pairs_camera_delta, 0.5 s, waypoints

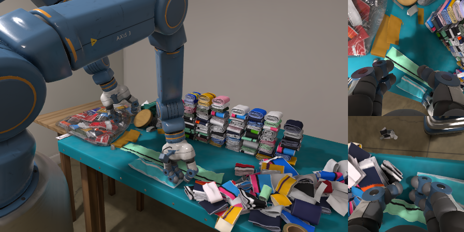R 26 186 771, 17 97 18, -82 4 58, 12, tips 0 -17 115, 15 18 116, -15 17 116. L -186 -13 948, 35 77 54, 91 -40 -2, 40, tips 0 32 116, 15 -31 117, -15 -30 118. Camera 1231, 5 -94 -33

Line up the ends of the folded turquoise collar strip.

R: position x=-4 y=-2 z=+2 rotation rx=+1.3 ry=-10.7 rz=-1.8 grip=+1 thumb thumb_x=+0 thumb_y=-1 thumb_z=+1 index index_x=+0 index_y=-1 index_z=+1 middle middle_x=+0 middle_y=+0 middle_z=+1 | L: position x=+0 y=+0 z=+0 grip=+1 thumb thumb_x=+0 thumb_y=+1 thumb_z=+0 index index_x=+0 index_y=+0 index_z=+0 middle middle_x=+0 middle_y=+0 middle_z=+0
